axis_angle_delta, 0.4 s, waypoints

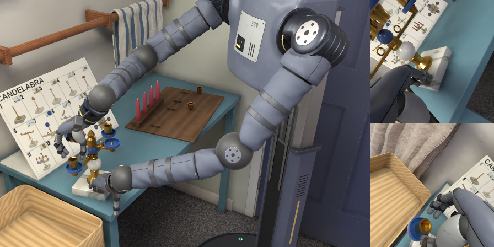R 622 -105 205, 0 0 -100, 76 -65 0, 39, tips 15 20 124, 23 74 125, 6 74 126, -10 40 66, -22 39 60. L 534 -66 32, 11 -16 -98, -9 98 -17, 96, tips 15 12 123, 21 -106 124, 4 -107 125, -13 -107 122, -28 -104 102. Base. Camera 735 935 882, -36 -79 -49, -91 40 3

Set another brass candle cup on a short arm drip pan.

right position: 0.1 0.0 0.9; rotation: 0.22 0.60 0.77 0.2; gripper: 4.0; thumb: 0.0 0.0 0.0; index: 0.0 0.0 0.0; middle: 0.0 0.0 0.0; ring: 0.0 0.0 0.0; little: 0.0 0.0 0.0
left position: 0.0 0.1 -0.3; rotation: 0.92 0.38 0.09 0.7; gripper: 9.6; thumb: 0.0 0.0 0.0; index: 0.0 0.1 0.0; middle: -0.1 0.0 0.1
base: 0.0 0.0 0.0
